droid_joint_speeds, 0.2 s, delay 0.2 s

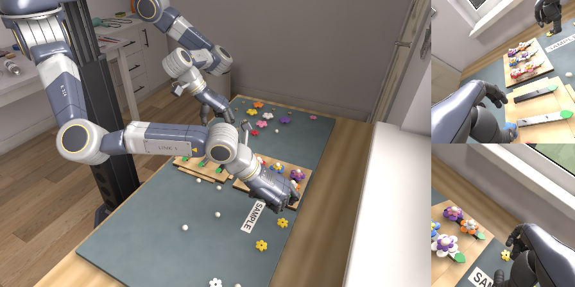R joints 24 57 -63 53 50 -50 14, 679 -133 64, -2 17 -98, 98 18 1, 29, tips 16 17 107, 16 78 107, 6 43 74, -10 40 66, -22 39 60. L joints 19 49 -85 109 12 -108 87, 426 35 116, 0 0 -100, -96 -29 0, 44, tips 15 -17 124, 24 -77 126, 6 -77 125, -10 -40 66, -22 -39 59. Torso joints 569. Base. Camera 798 -617 614, -40 69 -60, 88 48 -3

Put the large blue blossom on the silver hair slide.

[0.08, -0.37, -0.16, 0.84, -0.84, -0.43, 1.03, 0.69, 0.000, 0.000, 0.000, 0.000, 0.000, 0.000, 0.000, 0.000, 0.000, 0.000, 0.000, 0.000, 0.000, 0.000, 0.000, 1.02, 0.08, -0.33, 0.32, 0.20, 0.63, -0.69, 0.50, 0.000, 0.000, 0.000, 0.000, 0.000, 0.000, 0.000, 0.000, 0.000, 0.000, 0.000, 0.000, 0.000, 0.000, 0.000, 0.003, 0.000, 0.000, 0.00]
